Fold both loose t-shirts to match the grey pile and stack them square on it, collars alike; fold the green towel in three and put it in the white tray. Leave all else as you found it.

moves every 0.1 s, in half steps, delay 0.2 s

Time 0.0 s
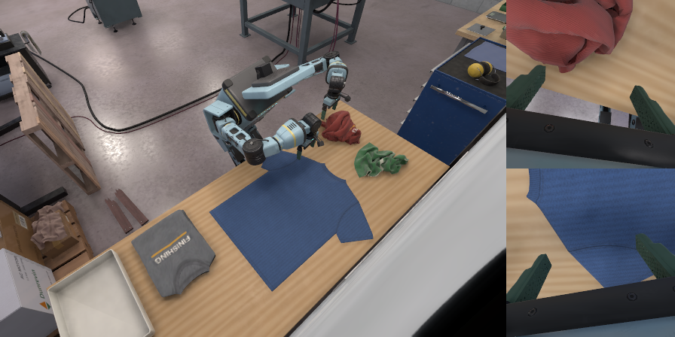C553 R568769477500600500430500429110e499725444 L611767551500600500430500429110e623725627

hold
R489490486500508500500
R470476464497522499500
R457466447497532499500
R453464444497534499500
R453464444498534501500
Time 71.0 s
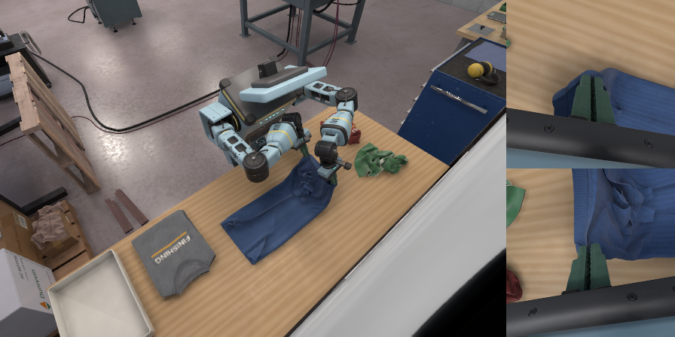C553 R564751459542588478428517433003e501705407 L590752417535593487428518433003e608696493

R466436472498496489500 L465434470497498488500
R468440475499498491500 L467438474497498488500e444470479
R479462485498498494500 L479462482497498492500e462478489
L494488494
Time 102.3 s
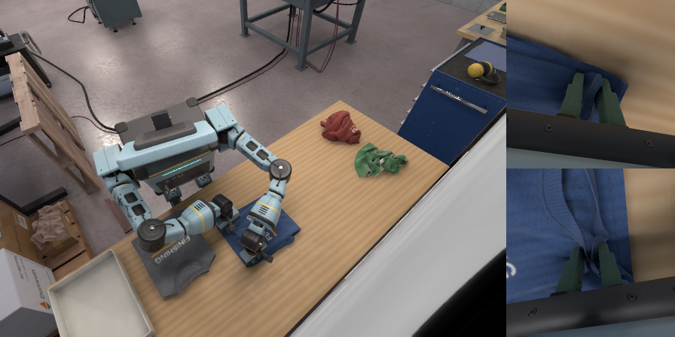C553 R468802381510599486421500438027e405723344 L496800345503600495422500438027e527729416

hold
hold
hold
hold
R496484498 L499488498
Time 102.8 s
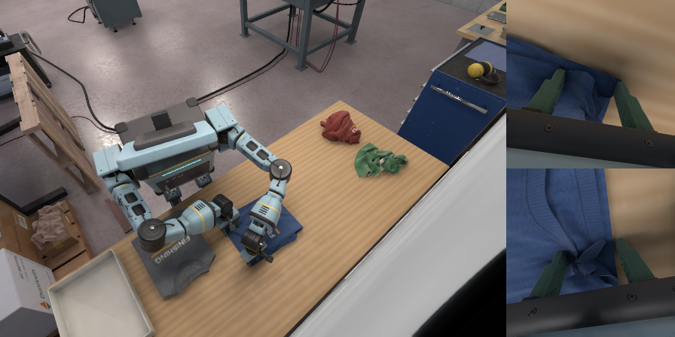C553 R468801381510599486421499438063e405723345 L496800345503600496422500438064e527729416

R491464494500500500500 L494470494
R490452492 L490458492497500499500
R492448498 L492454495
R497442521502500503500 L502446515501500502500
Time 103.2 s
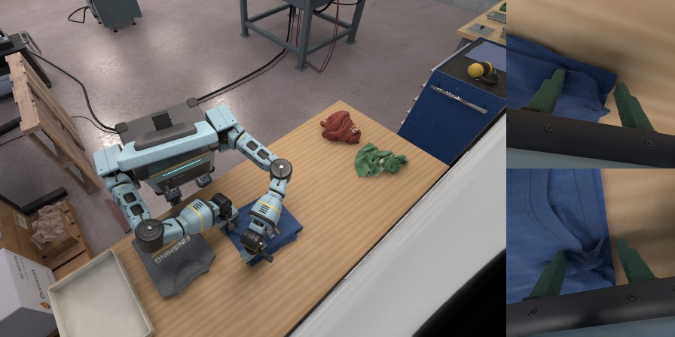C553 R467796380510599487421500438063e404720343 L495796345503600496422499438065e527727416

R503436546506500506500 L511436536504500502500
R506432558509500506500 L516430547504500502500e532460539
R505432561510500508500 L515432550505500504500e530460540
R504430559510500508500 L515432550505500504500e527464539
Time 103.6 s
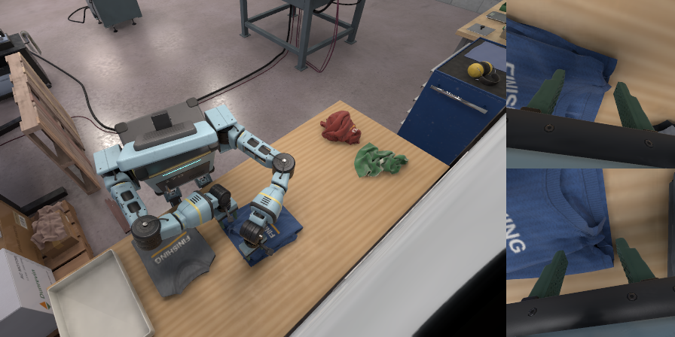C553 R467783386508599489422500438063e404714344 L496783349502600496422500438065e530722418

R505438553507500507500 L514438545e524470537
R504460533505500504500 L510460527503500501500
hold
hold
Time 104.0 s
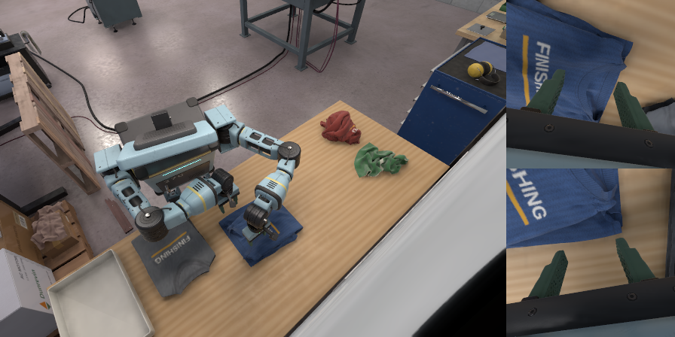C553 R468769398503600495422499438063e409707349 L499769359500600498422499438065e536714427

R499502498 L499502498501500502500
hold
hold
hold
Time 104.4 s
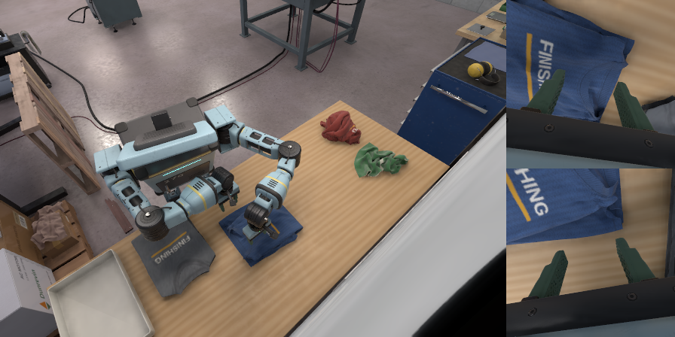C553 R468769398503600496421500438063e410707349 L499769359500600499422499438065e537713428

hold
L501502502
hold
hold
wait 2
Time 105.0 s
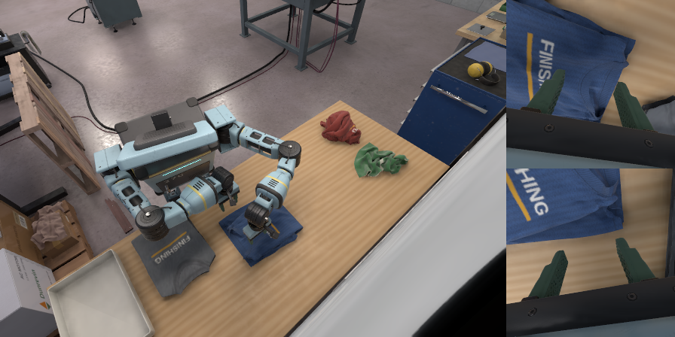C553 R468769398503600496421500438063e410707349 L500769360500600499422499438065e537714428

B500502500
B499507501
B498512502
B497517503
B496521504
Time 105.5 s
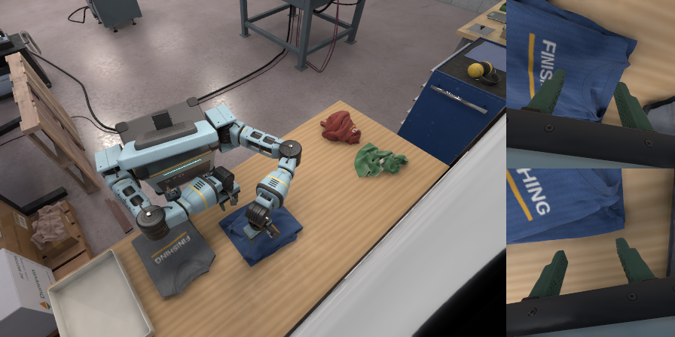C553 R469769399503600496422500438063e411707350 L501769361500600500422500438065e538714429

B496524505
B495528506
B494531506
B494534506
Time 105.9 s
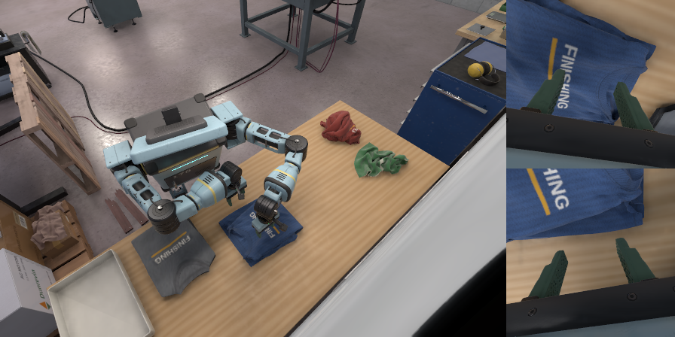C553 R478769406503600496422500437063e419707355 L510769368500600500422500437065e545714436

B494535506
B494537507
B494538507
B493538507
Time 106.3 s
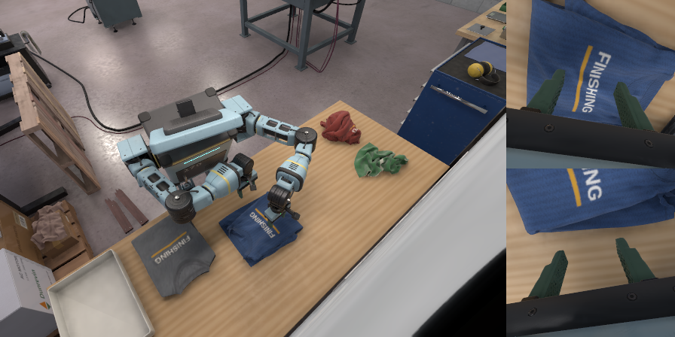C553 R490769417503600496424500436063e432707365 L523769379500600499424499435065e556714447

B493537507
B493536507
B494534507
B495532506
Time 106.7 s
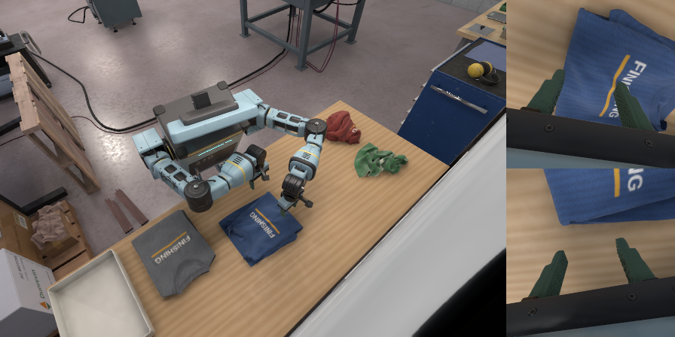C553 R504769429503600496425500434063e447707376 L537769392500600499425499434065e569714461

B495530505
B495527505
B496522504
B497517503
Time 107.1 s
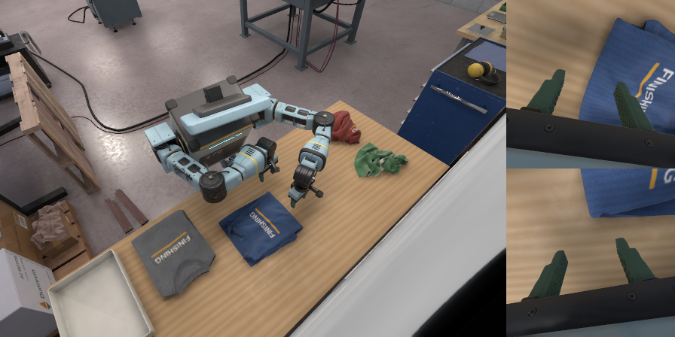C553 R515769440503600496426500433063e459707385 L549769403500600499426499432065e580714473

B498513503
B499509502
hold
hold
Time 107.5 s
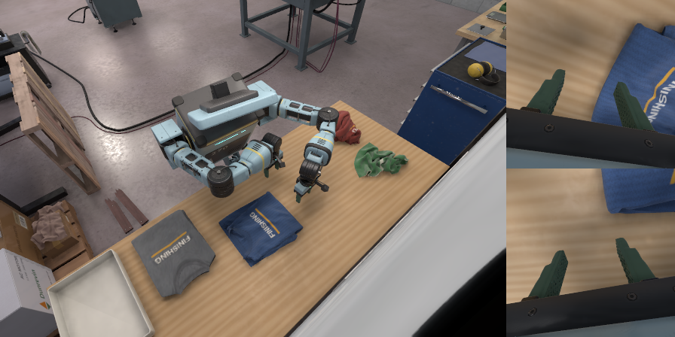C553 R521769445503600496427500432063e466707391 L555769409500600499427499432065e587714480

hold
hold
hold
R501502497500516500493 L500502496500516500492
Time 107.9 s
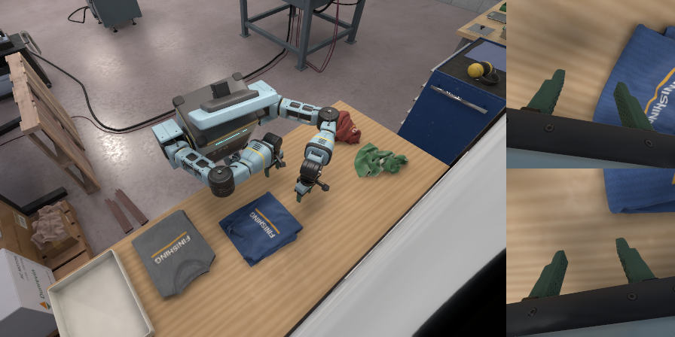C553 R521769445503600496427500432063e467707392 L555769409500600500427499432065e587714481

R498506494500532500500 L498504489500532500500
R497506492502538499500 L497506488500538500500
R497506492502540499500 L497506488500538500500
R497506492500540500500 L497508488500540500500
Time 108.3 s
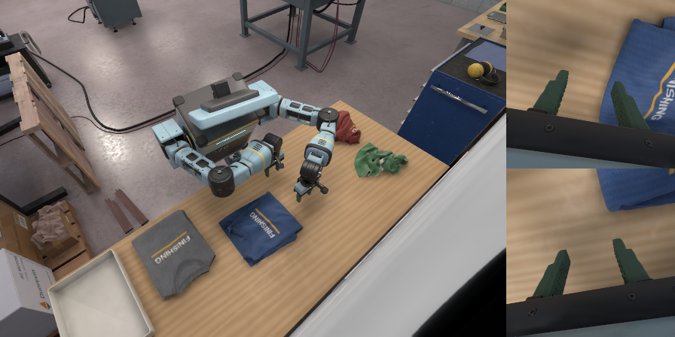C553 R521770445503600496417500444056e467707392 L555770408500600499418499443057e587714480

R496508493501538502500 L497508488500540500500
R496506493503538501500 L497506488500538500500
R497506492502538499500 L497506488500538500500
R497506492500538500500 L497506488500538500500e495496492
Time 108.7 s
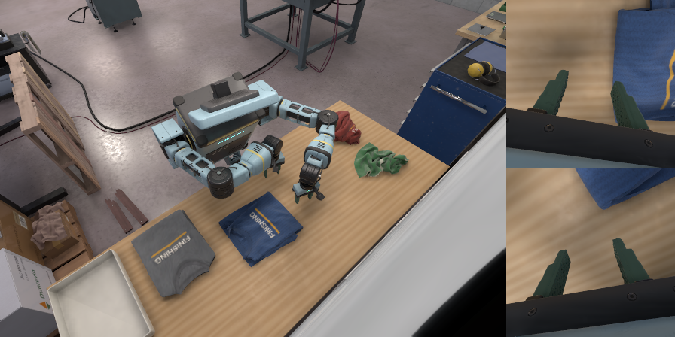C553 R520771443501600497405500470056e466708391 L555771405499600500405499470057e586715477

R498506494500538500500 L497506488500538500500
R498506494502538499500 L497504488500538500500
R497506492502538499500 L495506489500538500500
R497506492500538500500 L497506488500538500500
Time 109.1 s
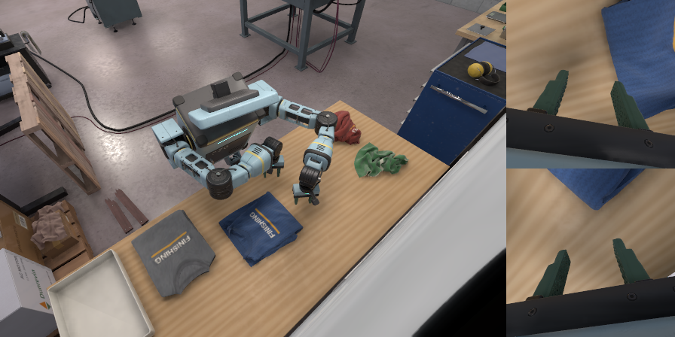C553 R520772442501600497400501498056e466708390 L554772403499600500400499498057e584715475

R498506494500538500500 L498506489500538500500
R498506494502538499500 L498506489500538500500
R497506492502538499500 L497506488500538500500
R497506492500538500500 L497506488500538500500
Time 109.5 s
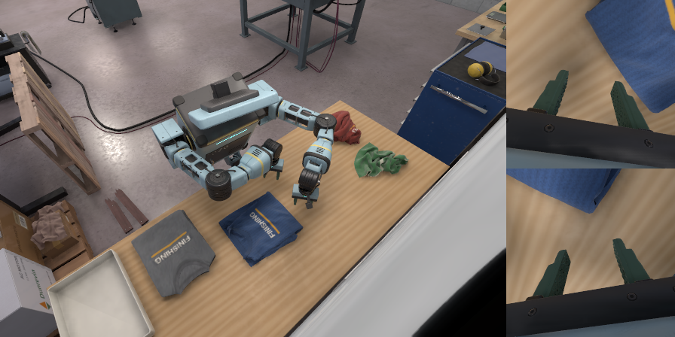C553 R519773440500600497404501527056e465709389 L553774400499600500404499527057e583717472

R497506492500538500500 L497506488500540500500e494498490
R498506494502538499500 L497506488500538500500e493496488
R498506494502540499500 L497506488500538500500
R497506492501538502500e495496496 L497504488499538498500
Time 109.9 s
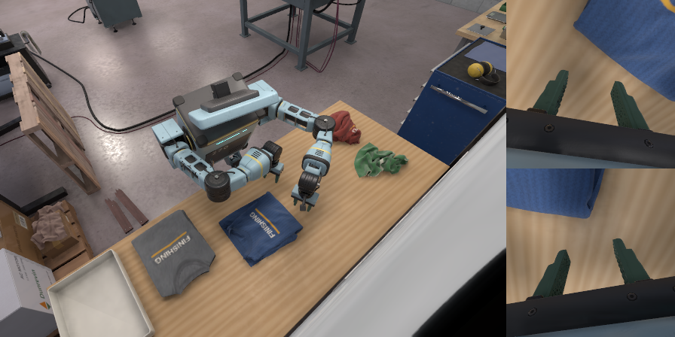C553 R519775439500600498415501553056e464709388 L553775398500600500416499554057e581717470

R497506492501538502500 L497506488500538500500
R498506494502538499500 L497506488500538500500
R498506494502536499500 L498506489500536500500
R498504497500522500500 L498504494500522500500
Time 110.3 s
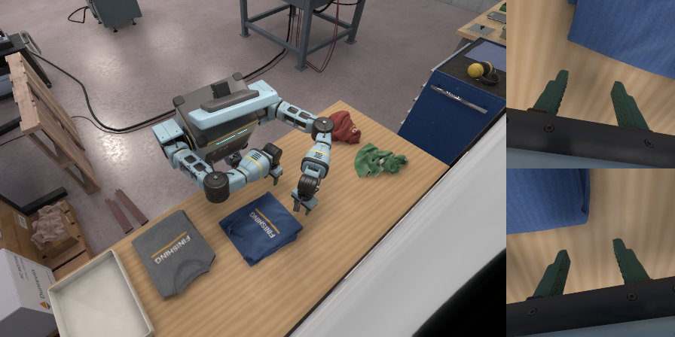C553 R518776437500600499434500575056e462709387 L552776395500600500434499575057e579718468

L499502498500508500500
R500500500
R500500500500500500500
R499500498500502500500 L500500500498502501500
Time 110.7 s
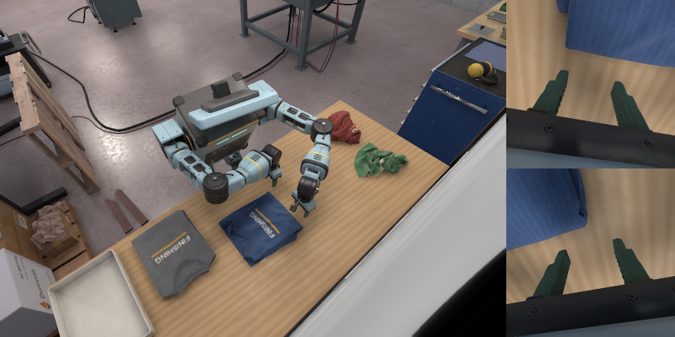C553 R518777437500600500445500583056e462710386 L552777394500600500445500584057e578718466

R501504497497514499500 L500504496496514500500
R501510494493528497500 L500510493494528499500
R502512492492536495500 L500512493493534500500
R500512493493536497500 L497512492493536500500
R500512493492536498500 L497512492493536500500e502502503
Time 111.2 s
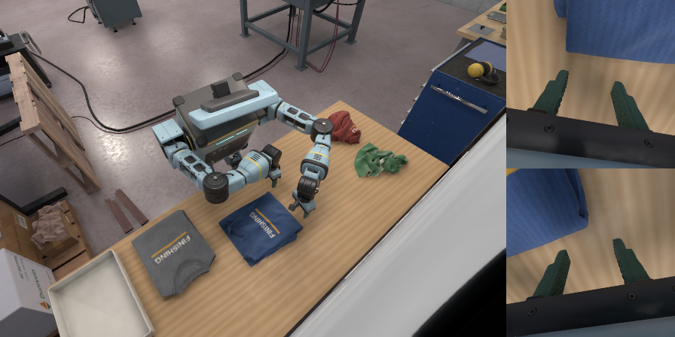C553 R518778436500600498454502589056e462710386 L552778393500600498454502589057e579719467

R500512493492536498500 L497512492493536500500
R500510493492536498500 L500510493493536500500
R500512493493536497500 L497512492493536500500
R500512493492536495500 L497510492493534500500
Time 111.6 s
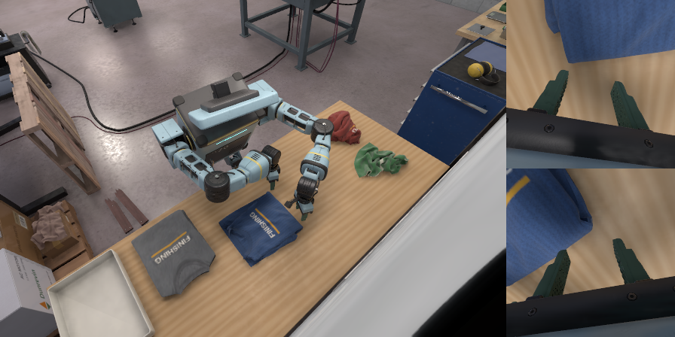C553 R518780434501600492480508598056e463709387 L551780391499600493480507598057e579720468

R500512493492536495500 L497512492493534500500
R500510493492536498500 L497512492493536500500
R500510493492536498500 L497512492493536500500
R499512491492536498500 L500512493493536500500
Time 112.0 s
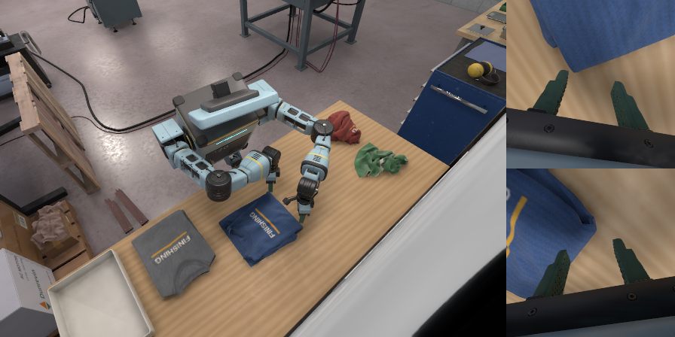C553 R518783432501599486507514599056e464709388 L551783390496599488506512599057e580723469

R499512491493536497500 L497512492493536500500e503504505
R498512494493536497500 L497512492493536500500e502502503
R498510494492534498500 L497510492493534500500
R500510493492534498500 L498510494493534500500
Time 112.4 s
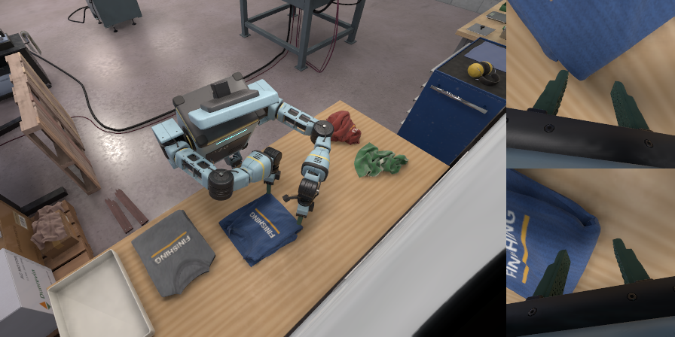C553 R518785431497598481534519592056e466710390 L550785388493598484532517593057e580724469

R500512493493536497500 L498512494493536500500
R498512494492536495500e508500509 L497512492493536500500
R498512494492536498500 L495512492493536500500
R498510494492536498500 L494512494493536500500
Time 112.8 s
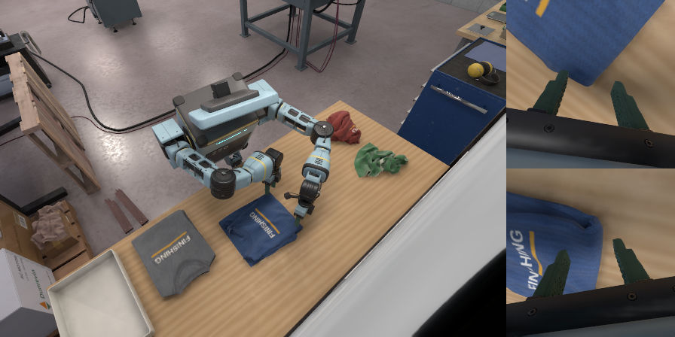C553 R518788429493597477557523579056e468711392 L550788387488598482556522580057e580726470

R498512494493534497500 L497512495493532500500
R498516497496520498500 L500514496496520500500
R497522499 L499520498
R499524498 L497524499
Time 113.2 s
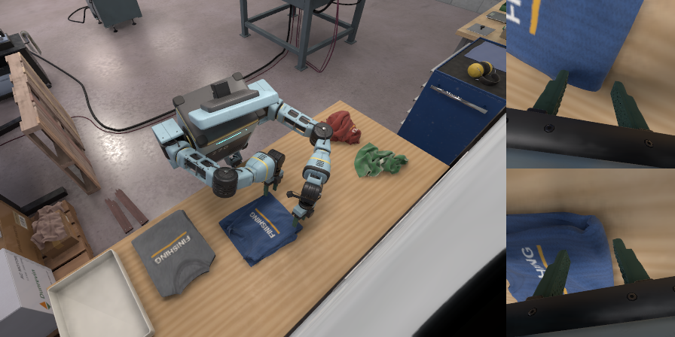C553 R518790428489596474576525560056e470712394 L549790385484597480574525562057e580729470

R499522498500500500500 L499524498
R499522498 L499524498
R499522498 L499522498
R500514500 L500514500
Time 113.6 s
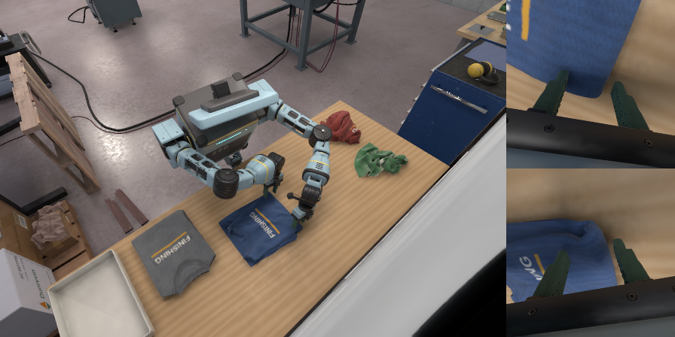C553 R517795428488596473578526557056e470715394 L548795385483596480576526559057e579732470

hold
hold
hold
hold
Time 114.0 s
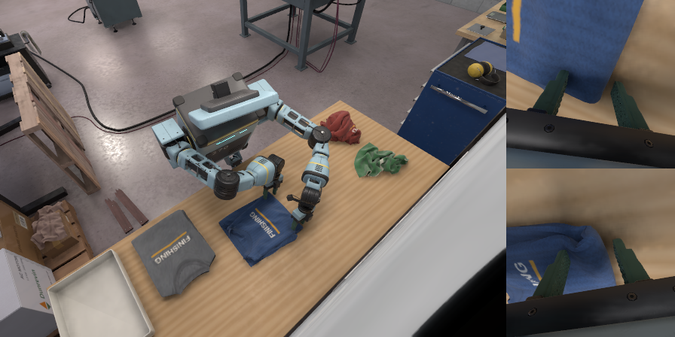C553 R517798428488596473578526557056e471717394 L548798385483596480576526559057e579733469

R499502498 L500502500
R499504498 L499504498
R499504498 L499504498
R499504498 L499504498
R499506498 L497506499
L497506499
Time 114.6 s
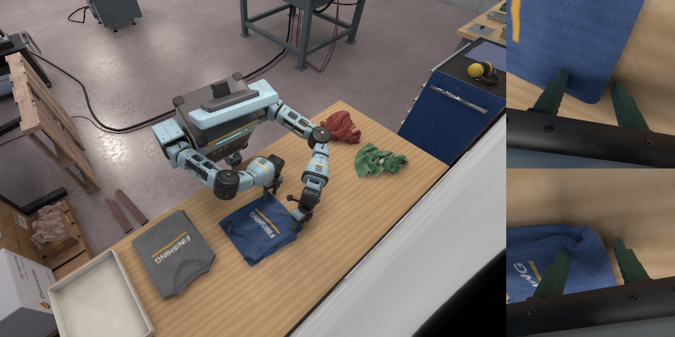C553 R517799427488596473578525557056e470717394 L548798384483596480576526559057e578734469

R500504500 L500506500
R500506500 L500506500
R499506498 L499506498
R499504498 L499506498
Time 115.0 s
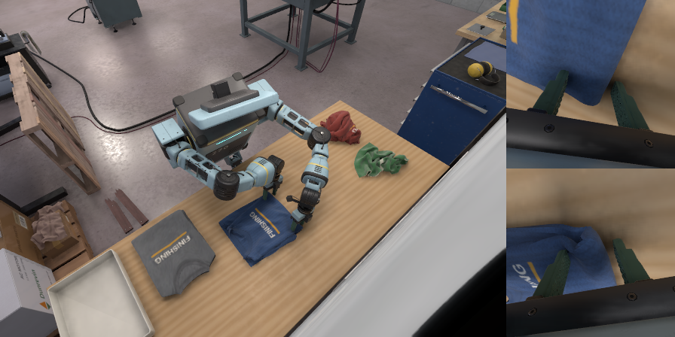C553 R517799427488596473578525557056e470718394 L548800384483596480576526559057e578734469

hold
hold
R502502499
hold
R499504498 L499506498
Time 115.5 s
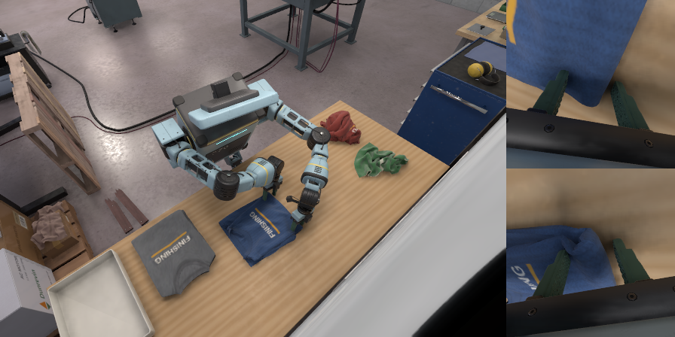C553 R517800427488596473578526557056e470718394 L548800384483596480576526559057e578735469

R499504498
R501504497
R501504497 L499504498
R501506497
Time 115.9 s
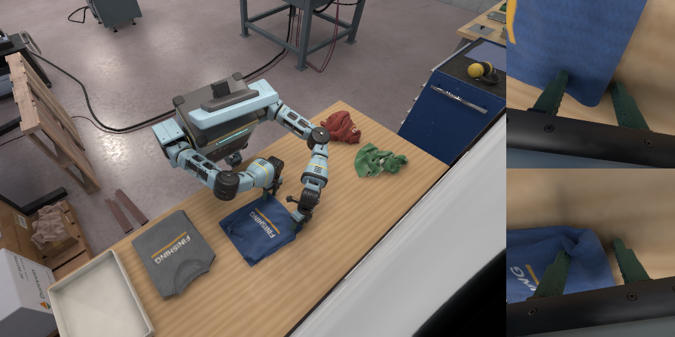C553 R516801427488596473578526557056e470719394 L548800384483597480576526560057e578735469

hold
R501504497 L499506498
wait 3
R501504497498500501460 L499506498498500501460
R501504497498500501460 L499504498498500501460
R501504497500500500460 L499504498498500501460
R500500500500500500490 L499502498498500501490
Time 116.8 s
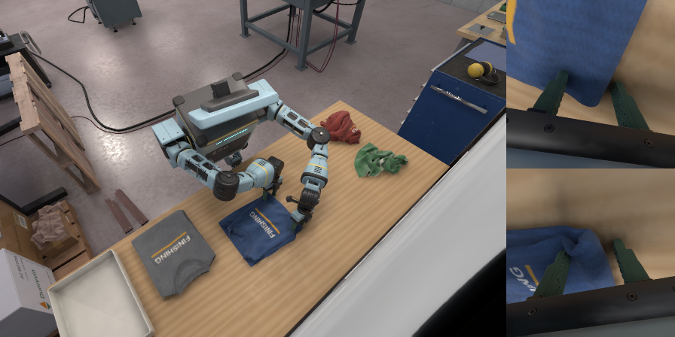C553 R517801427488596474578525557052e470719394 L548800384483597480576525560053e578735469

R500502500500500500490 L500502500500500500490
R500504500500500500492 L498504501500500500490
R499502498500500500492 L500504500500500500492
R500504500500500500495 L501508502500500500494
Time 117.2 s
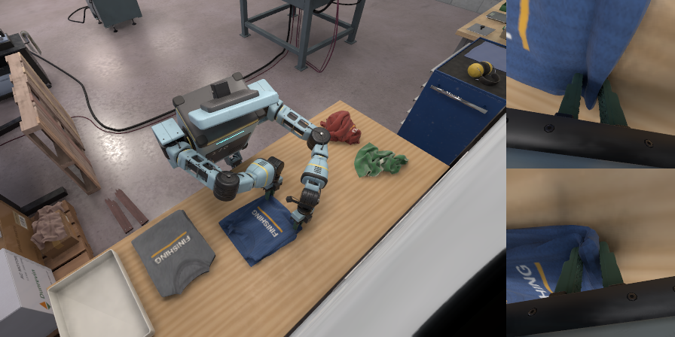C553 R516802427488596473578526557016e470719394 L548801384483596480576526559016e578735469

R500506500500500500495 L501510502502500499495
R500506500500500500495 L502510503
R500506500500500500495 L502508503
R500504500
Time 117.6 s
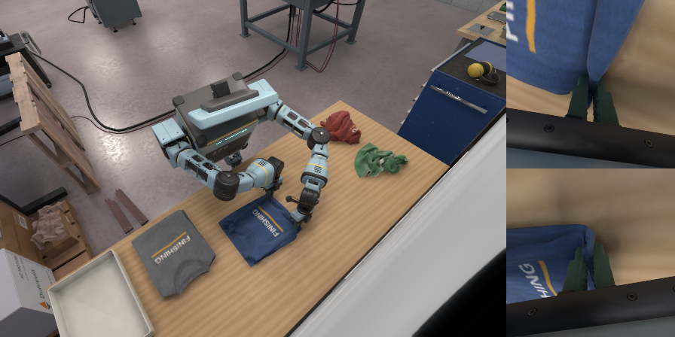C553 R516801426488596473578526557009e470719394 L547800384483596479576527559009e578735469

hold
L504508502
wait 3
R500504500 L502506503
hold
L504508502
hold
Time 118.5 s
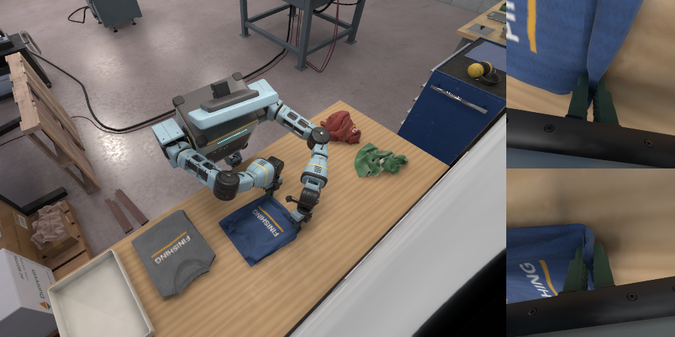C553 R516801426488595473578526557008e470719394 L547800384483596479576526559008e578735469

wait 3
R500502500 L502504503
R499496498 L501502502
R497494499503502501500 L500500500
R497494499 L500498500503502501500
R497492499 L500496500
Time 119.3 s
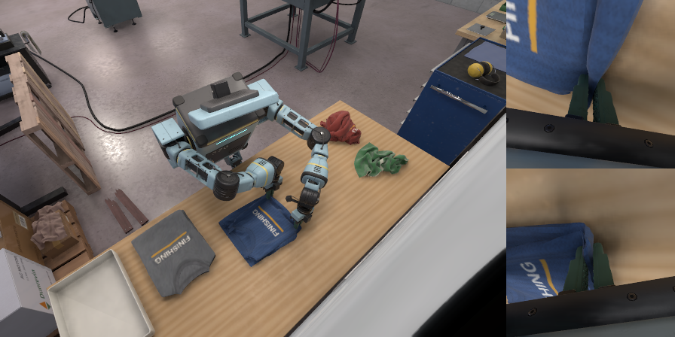C553 R516800426488595473578526557008e470718394 L547799384483596479576526559008e578734469

R496488498 L498492497
R488474489499500498500 L488478489499500498500
R478460481497500495500 L478460481495500496500
R472452478494500494500 L472450475495500496500
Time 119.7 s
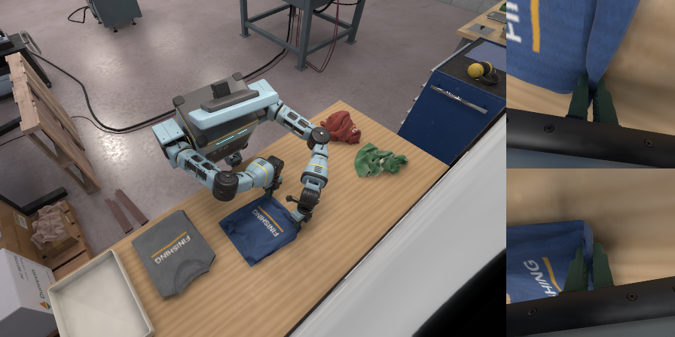C553 R516798426488596474578525557008e469717393 L547798384482597481577526559008e578734468

R471452476493500497500 L471452476495500496500
R472452478493500497500 L472454478
R472452478495500496500 L473452477496500498500
R471454476495500496500 L472452475495498496500
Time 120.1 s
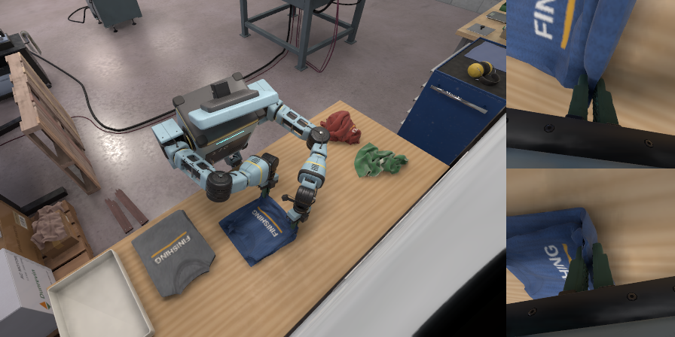C553 R510789422491595470579525556008e464710388 L542789379485596478578525558008e576730464

R473456477496500498500 L473456477495500496500e485470481
R484472486497500499500 L483472487
hold
hold
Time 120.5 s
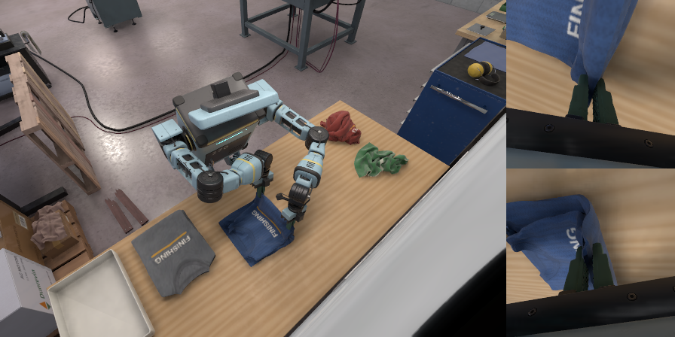C553 R504779417494594467580524555008e457702383 L536779374488596475578525557008e572724460

hold
hold
R496472498501500497500 L495472496499498498500
R492442495500500496500 L493442493500498496500
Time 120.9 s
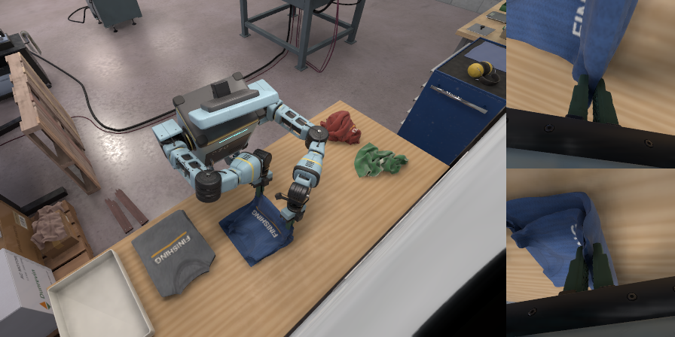C553 R504778416494594467580525555008e456701383 L535778374488596474578525557008e572723459

R490428495501498494500 L490426492500500493500
R489432493502498496500 L490432495500500493500
R490432492501498494500e469458496 L490432492500498493500
R491432494501498494500e469458496 L492432491501498494500e484456486
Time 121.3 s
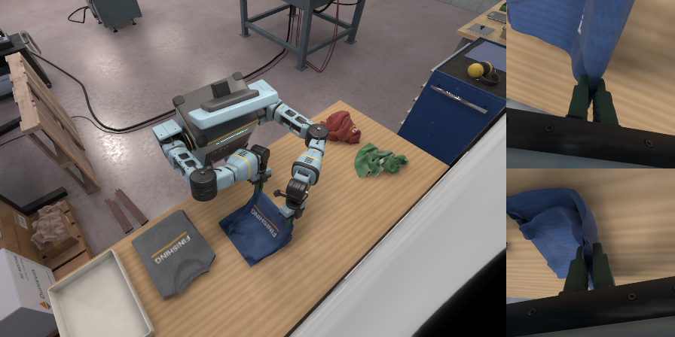C553 R502768416497594467580522556008e452696381 L534768373491596474579523558008e571718458

R491430494e467462497 L491430494501498494500e481452488
R491432494502500496500e471466499 L491430494500500493500
R492432495501500494500 L491432494500500493500
R490432495501498494500 L490434492501498494500
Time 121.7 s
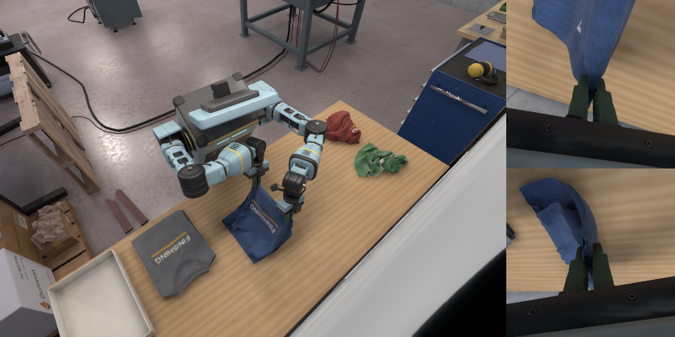C553 R500753414501595468580519557008e445687380 L532753372496597474579519559008e567709455

R490430495501498494500 L490428492500498496500
R491436494502498496500 L491434494500500496500
R495460496 L495460496500500496500
hold
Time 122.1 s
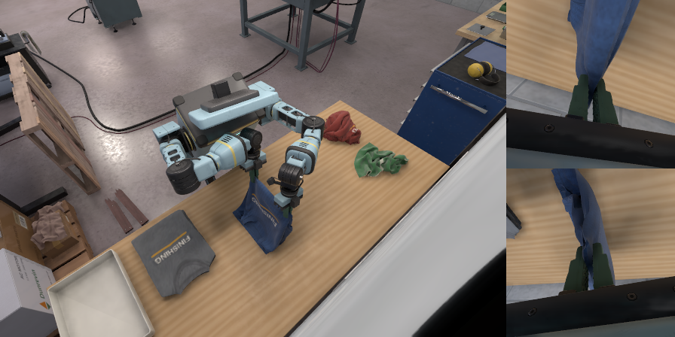C553 R498738413505595469580514558008e438680380 L530738370500597475579516559008e562701453

hold
hold
hold
R498492501499500498500 L500490500
